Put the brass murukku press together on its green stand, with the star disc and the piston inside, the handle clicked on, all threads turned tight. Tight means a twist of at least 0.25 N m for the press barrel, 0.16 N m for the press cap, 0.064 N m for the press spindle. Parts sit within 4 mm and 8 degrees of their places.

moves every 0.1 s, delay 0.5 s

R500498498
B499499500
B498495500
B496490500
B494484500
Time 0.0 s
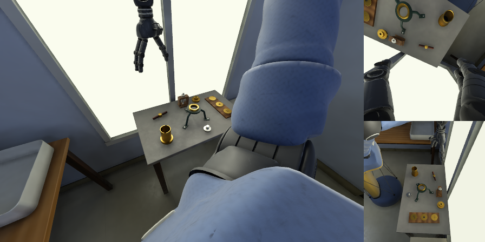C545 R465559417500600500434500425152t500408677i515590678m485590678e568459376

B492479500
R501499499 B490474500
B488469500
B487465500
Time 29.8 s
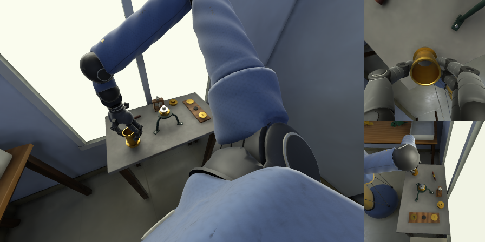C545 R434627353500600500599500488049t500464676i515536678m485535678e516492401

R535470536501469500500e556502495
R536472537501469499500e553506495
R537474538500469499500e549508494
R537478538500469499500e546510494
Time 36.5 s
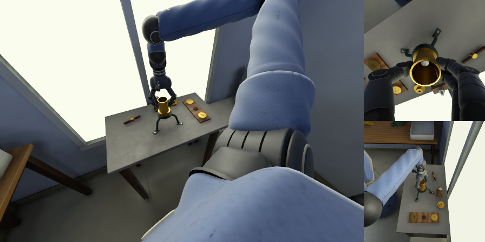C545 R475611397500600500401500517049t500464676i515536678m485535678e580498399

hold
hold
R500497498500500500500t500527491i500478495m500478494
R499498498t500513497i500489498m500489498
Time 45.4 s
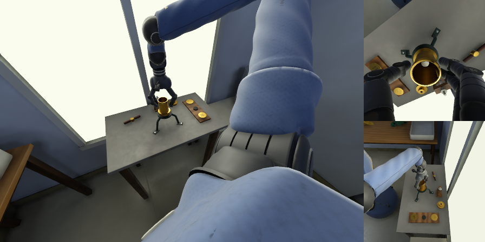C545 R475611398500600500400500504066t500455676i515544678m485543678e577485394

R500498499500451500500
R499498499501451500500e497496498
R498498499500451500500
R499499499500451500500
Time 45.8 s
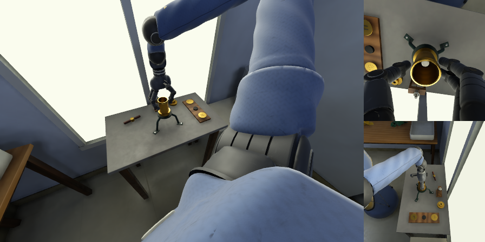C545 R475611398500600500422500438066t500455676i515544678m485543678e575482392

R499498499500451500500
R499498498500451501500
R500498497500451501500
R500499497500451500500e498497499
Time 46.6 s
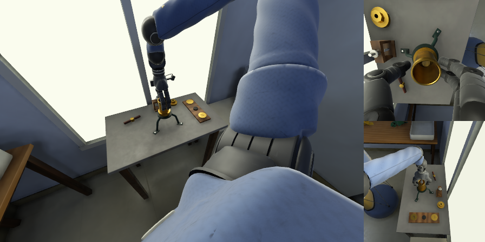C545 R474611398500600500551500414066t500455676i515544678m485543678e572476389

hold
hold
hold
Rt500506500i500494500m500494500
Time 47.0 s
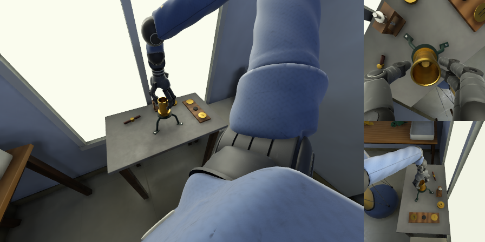C545 R474611398500600500593500462066t500455676i515544678m485543678e571473388

R500499498t500508500i500493500m500493500
Rt500507499m500495499
R500499499501502499500t500502500i500498500m500498500
R500499499501509499500m500500501
R500498499500517500500t500510498i500492499m500492499
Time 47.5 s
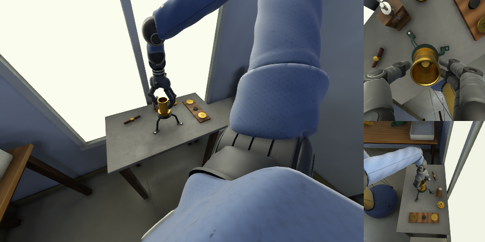C545 R474611398500600500596500472066t500455676i515544678m485543678e571473387

R501498499500528500500t500521494i500484496m500484496
R501498499500537500500t500528491i500478494m500478494
R500498499500544500500
R501498499500548500500t500528491i500478495m500478495e507513507
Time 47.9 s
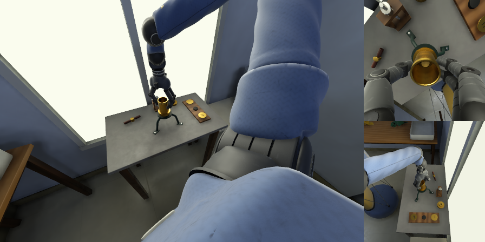C545 R474611398500600500596500471053t500462676i515538678m485538678e570472387

R501498499501550500500
R501498499501550500500t500527491
R501498499500551500500i500479494
R501498499500550500500e505513506
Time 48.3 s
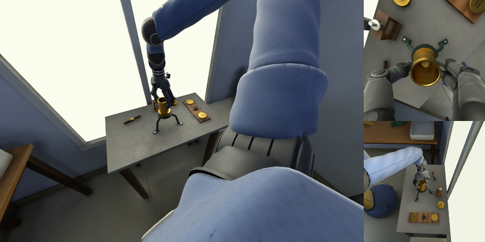C545 R474611398500600500578500438049t500464676i515536677m485536678e571474388

R501498499500550499500t500526492i500480495m500480495e507519510
R501498498501551499500
R501498498501551500500
R501498498501550500500t500524492e505511505
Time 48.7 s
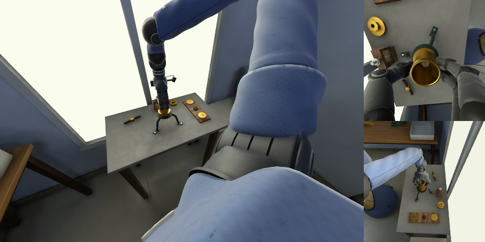C545 R475611398500600500519500402049t500465676i515535678m485536678e573478390

R501498498500550500500
R500498498500550499500i500481495
R500498498500550499500t500524493
R500498498501549499500m500481495
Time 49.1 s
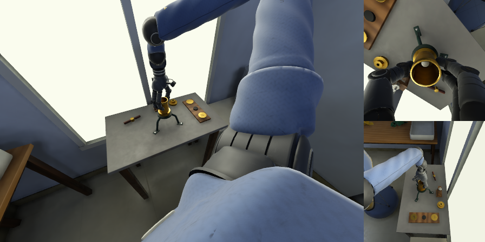C545 R475611398500600500448500415049t500465676i515536678m485536678e576483393

R500498498501546500500e503509504
R500498498500539500500
R500498498500532500500
R500498498500524499500
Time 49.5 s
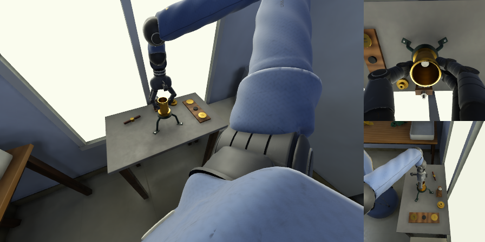C545 R475611398500600500404500471049t500465676i515536678m485536678e577486394

R500498499500518499500
R500498499500512500500
hold
hold
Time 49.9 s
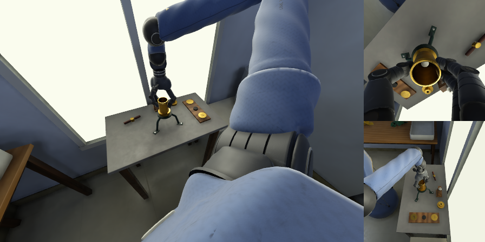C545 R475611397499600500406499535049t500464676i515536678m485536678e578488395

Rt500521494i500486497m500482496
R502497501t500509498i500494499m500492499
Rt500499500i500501500m500501500
R502495501t500498500i500502500m500502500
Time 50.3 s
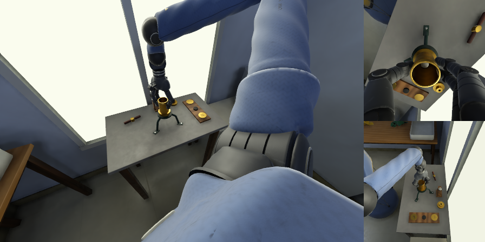C545 R475611397500600500418500557049t500464676i515534678m485537678e578488396

R501489500500498500500t500497500i500502500m500503500
R500481499500491500500t500497500i500502500m500504500
R500467499501482500500t500489500i500509500m500510500e505489491
R500458502501474499500t500485500i500517499m500513500e506482487
R503466520500468499500t500488500i500513500m500509500e501473482
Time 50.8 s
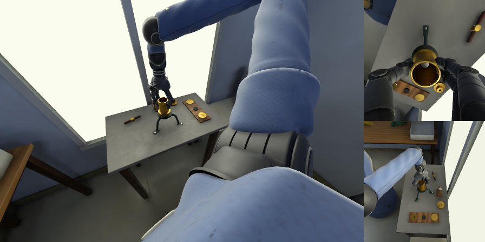C545 R475611397500600500418500558051t500463676i515536678m485538678e578489396

R506482540500465499500i500506500e496472483
R509501553500464500500e494486493
R510516555500464500500m500501500
R510526555500463500500
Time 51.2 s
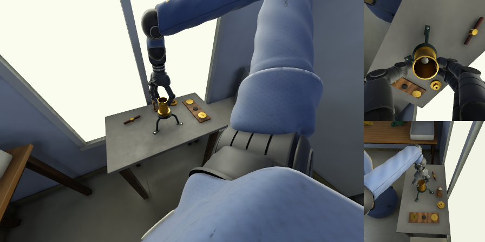C545 R475604397500600500412499547062t500458676i515541678m485543678e580485393

R509529554501463500500
R508532551502463501500
R509536547502463501500
R509542542501463500500
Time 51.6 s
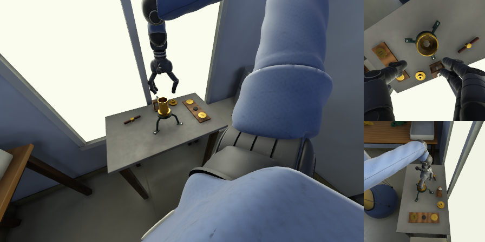C545 R477596412500600500400500500084t500446676i515553678m485552678e579476387

R507547537501464500500
R504547527502467501500
R503542516502472501500
R502531506501481501500
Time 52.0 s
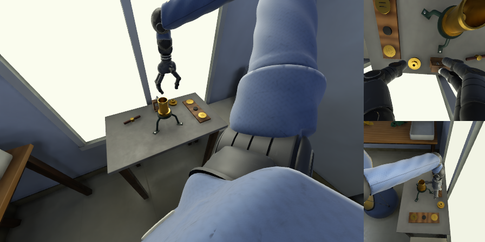C545 R480608435500600499414499448084t500446676i515553678m485552678e573479391

R501522501501490500500
R500511499501496500500
R500503498
hold
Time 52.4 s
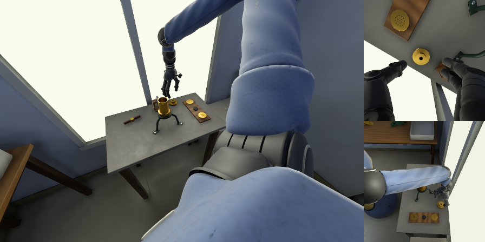C545 R483627451500600499451499413084t500446676i515553678m485552678e563485397

hold
R500505499t500504500i500497500m500497500
R500512500t500505500i500495500m500495500
R500518499t500505500i500495500
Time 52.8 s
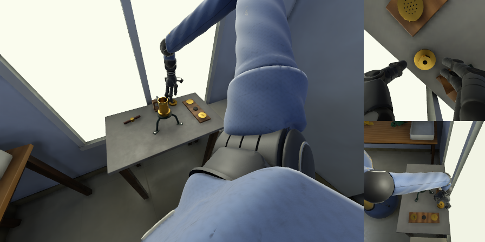C545 R484637453501600500468500405084t500446676i515553678m485552678e559488400

R500519499t500505500i500495500m500495500
R501515498t500505500i500495500m500495500
R501510499t500505500i500495500m500495500
Rt500505500i500495500m500495500
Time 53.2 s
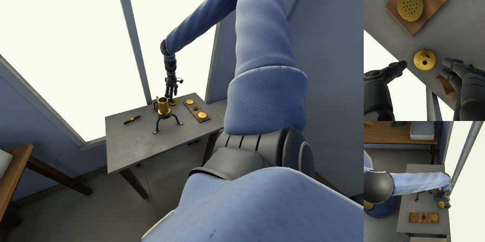C545 R484638453500600500468500405083t500447676i515552678m485552678e559489400

R500500499t500505500i500495500m500495500
Rt500505500i500499500m500500499
Ri500497499m500497499
Rt500512498i500491499m500491499
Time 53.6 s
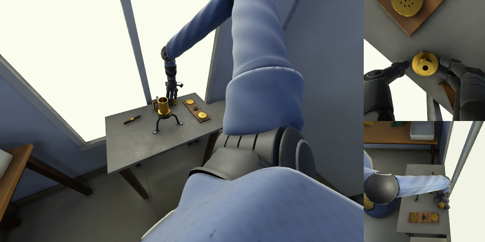C545 R484646453501600500468500405070t500453676i515546678m485546678e557493402

Rt500519495i500484497m500483497
R500498498t500521495i500482497m500482497
Rt500522494i500482496m500481496
Rt500522494
hold
